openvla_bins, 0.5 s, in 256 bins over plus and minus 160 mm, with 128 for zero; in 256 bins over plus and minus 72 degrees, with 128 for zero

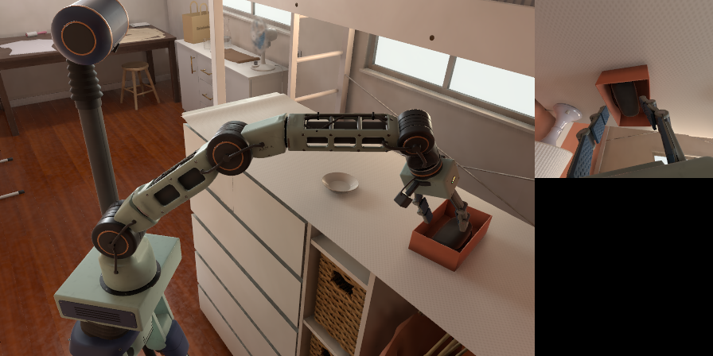R 403 92 963, 46 63 63, -72 -15 68, 68. Camera 672, 2 -86 -52

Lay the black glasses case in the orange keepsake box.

122 117 117 128 128 128 175
